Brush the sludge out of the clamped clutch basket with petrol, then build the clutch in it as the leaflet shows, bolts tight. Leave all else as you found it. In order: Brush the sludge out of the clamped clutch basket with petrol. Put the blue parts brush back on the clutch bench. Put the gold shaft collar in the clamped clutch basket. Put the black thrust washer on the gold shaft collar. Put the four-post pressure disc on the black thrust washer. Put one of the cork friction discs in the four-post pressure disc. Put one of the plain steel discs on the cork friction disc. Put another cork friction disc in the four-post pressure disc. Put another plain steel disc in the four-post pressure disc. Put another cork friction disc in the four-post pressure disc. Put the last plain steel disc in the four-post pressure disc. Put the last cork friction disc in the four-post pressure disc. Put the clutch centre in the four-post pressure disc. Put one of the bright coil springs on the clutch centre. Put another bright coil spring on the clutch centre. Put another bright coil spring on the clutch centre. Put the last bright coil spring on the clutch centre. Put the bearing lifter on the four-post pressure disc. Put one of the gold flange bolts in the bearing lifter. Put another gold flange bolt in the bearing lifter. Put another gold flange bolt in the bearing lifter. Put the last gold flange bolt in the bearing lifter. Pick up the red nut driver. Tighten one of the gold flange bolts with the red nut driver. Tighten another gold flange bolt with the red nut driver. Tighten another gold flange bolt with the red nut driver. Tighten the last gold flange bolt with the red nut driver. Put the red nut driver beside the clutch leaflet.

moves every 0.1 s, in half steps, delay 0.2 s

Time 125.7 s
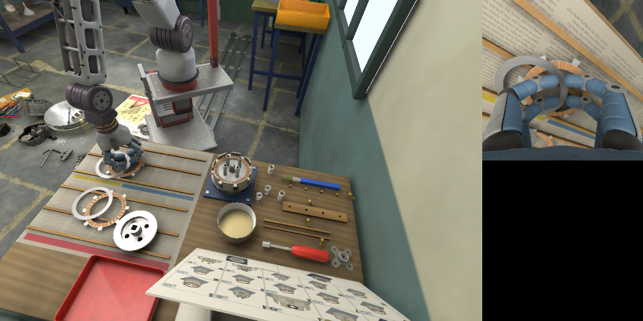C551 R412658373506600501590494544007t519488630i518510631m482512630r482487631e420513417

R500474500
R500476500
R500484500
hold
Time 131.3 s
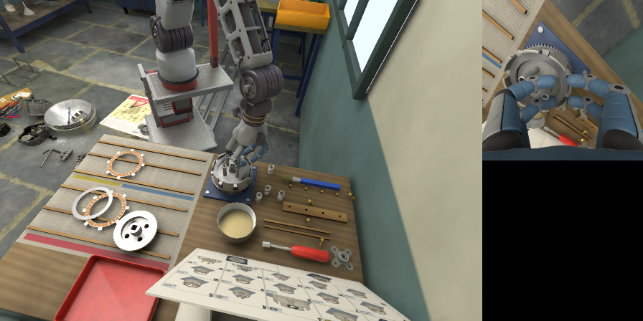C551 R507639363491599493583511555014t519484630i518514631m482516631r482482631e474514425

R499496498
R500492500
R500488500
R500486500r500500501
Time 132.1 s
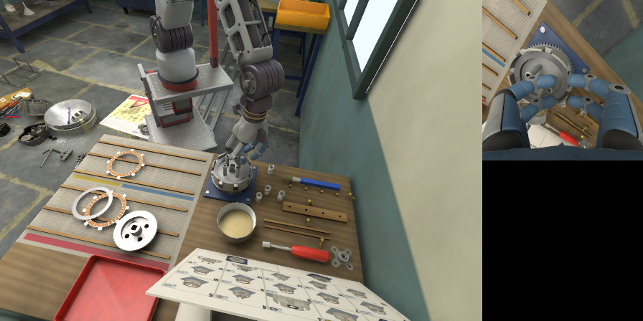C551 R507636363491599493583511555016t519483631i518515631m482516631r482482631e473513426

hold
R488480501500508500500t500497500i500504500m500504500r500497500
R472462504501518498500t500495500i500506500m500506500r500495500
R439462505501524496500t500495500
R410478508501528496500
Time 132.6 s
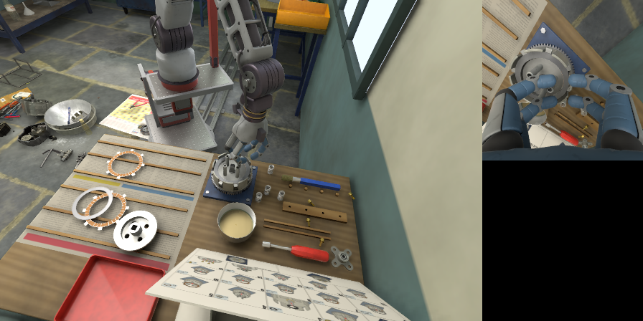C551 R507634363491599493584511553017t519483631i518516631m482516631r482483631e472512427

R395492510499530496500
R393502511499528496500
R391508511501526498500
R391510511501526498500
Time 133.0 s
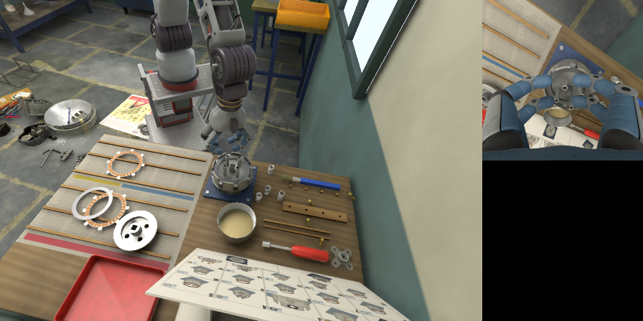C551 R490629365493600495593508535027t519479631i518522631m482521631r482479631e461506432

R392514509499524498500
R393516511499524498500
R393520511502524499500
R393522511502524499500
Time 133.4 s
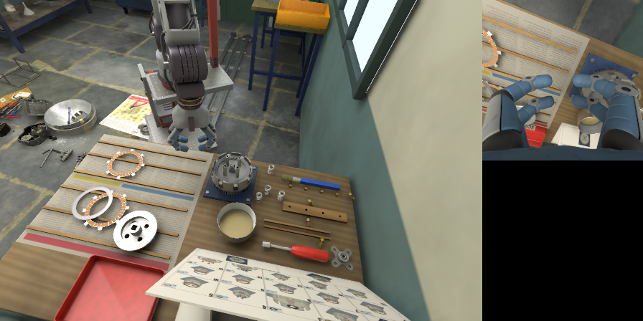C551 R466631368495600496599505516027t519479631i518522631m482522631r482479631e450502434

R395524510502522499500
R395524510499522498500
R395526510499524498500
R395528510502524499500
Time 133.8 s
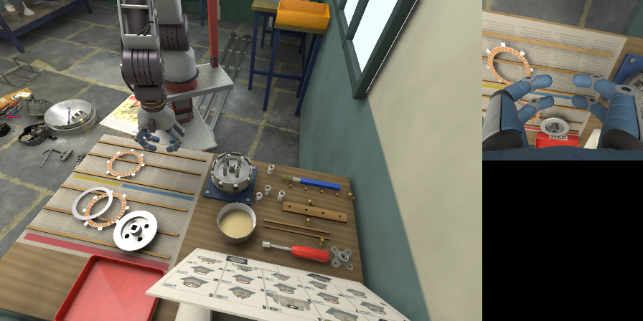C551 R443636370497600498600503499027t519479631i518522631m482522631r482479631e441502433

R395530510502526499500
R397532511500526500500
R401536512502528499500
R409538510502528499500
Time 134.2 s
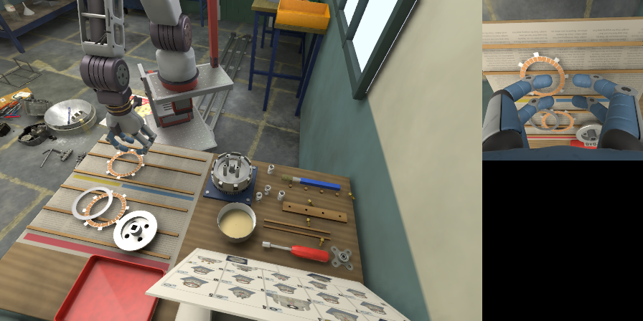C551 R423641372498600499599502483027t519479631i518522631m482522631r482479631e430504429

R431538508502524499500
R459532504502518499500
R482520501500512500500
R494508500
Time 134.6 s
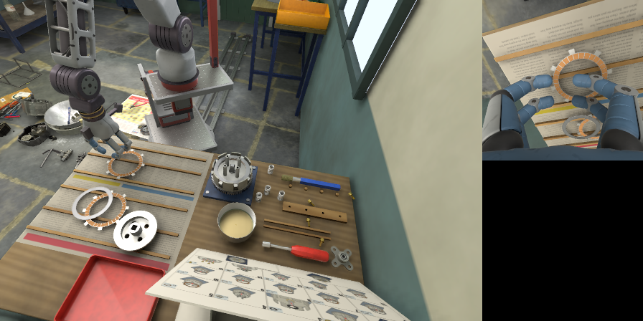C551 R402650375500600500592500461027t519479631i518522631m482522631r482479631e418509424

hold
R500502500
hold
hold
